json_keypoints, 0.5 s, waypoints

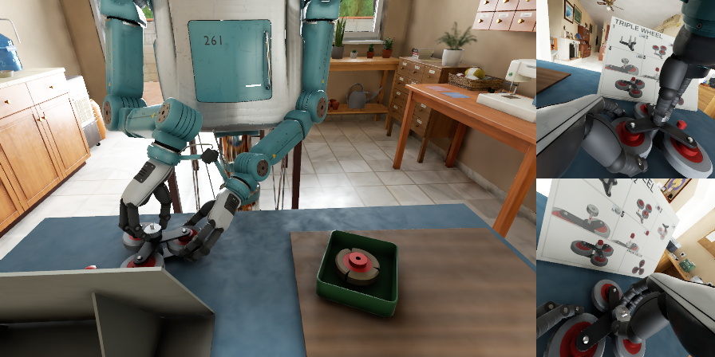R 420 -185 73, 0 0 -100, 64 -77 0, 23, tips 15 28 124, 24 66 125, 6 66 125. L 405 -127 27, 9 -82 -57, -99 -12 1, 72, tips 15 -5 124, 24 -91 126, 6 -93 125. Base. Camera 904 -17 437, -87 12 -48, 14 99 -1
{"right": {"points": [420.1, -185.6, 193.0, 406.5, -168.9, 73.0, 433.8, -201.9, 72.9], "thumb": [15.0, 28.0, 123.8], "index": [23.8, 65.6, 124.9], "middle": [6.3, 66.0, 125.0]}, "left": {"points": [394.2, -29.6, 96.0, 359.7, -132.9, 28.0, 450.7, -122.0, 26.8], "thumb": [14.7, -5.3, 124.5], "index": [23.5, -91.3, 125.6], "middle": [6.1, -92.6, 125.5]}, "base": [0.0, 0.0, 0.000]}

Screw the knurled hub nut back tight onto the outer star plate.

{"right": {"points": [419.5, -185.6, 192.9, 395.5, -179.0, 72.9, 443.5, -191.9, 72.9], "thumb": [15.1, 24.9, 124.3], "index": [23.9, 69.6, 125.0], "middle": [6.3, 70.2, 125.2]}, "left": {"points": [394.1, -29.6, 96.1, 366.9, -132.0, 28.0, 443.0, -122.9, 27.1], "thumb": [16.6, -36.2, 120.5], "index": [22.8, -76.7, 126.1], "middle": [5.9, -76.9, 123.8]}}
